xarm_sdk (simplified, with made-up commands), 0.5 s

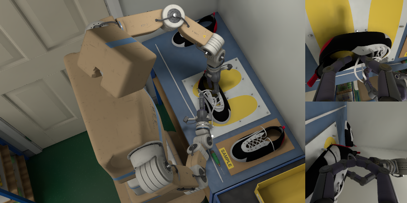R 357 97 96, 40 92 1, -7 2 100, 0, tips 0 -7 131, 0 5 132. L 415 110 74, -12 -18 -98, -3 -98 19, 21, tips 0 19 146, 0 -18 146. Base. Camera 51 -580 1660, 5 43 -90, 92 -37 -12
right.set_servo_cartesian([357.0, 96.8, 96.2, 89.5, 4.0, 156.4])
right.set_gripper_position(0)
right.move_thumb(0.0, -7.4, 130.7)
right.move_index(0.0, 5.3, 132.3)
left.set_servo_cartesian([415.0, 110.2, 74.4, 169.2, 6.3, -2.9])
left.set_gripper_position(140)
left.move_thumb(0.0, 19.1, 145.8)
left.move_index(0.0, -18.3, 146.1)
base.move(0.0, 0.0, 0.0)

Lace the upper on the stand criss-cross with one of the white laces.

right.set_servo_cartesian([360.0, 96.4, 94.1, 89.5, 4.1, 156.4])
right.move_thumb(0.0, -0.9, 126.8)
right.move_index(0.0, -5.7, 125.4)
left.set_servo_cartesian([414.9, 110.4, 74.4, 169.3, 6.3, -2.9])
left.set_gripper_position(139)
left.move_thumb(0.0, 19.5, 145.4)
left.move_index(0.0, -18.7, 146.3)
base.move(0.1, 0.0, 0.0)
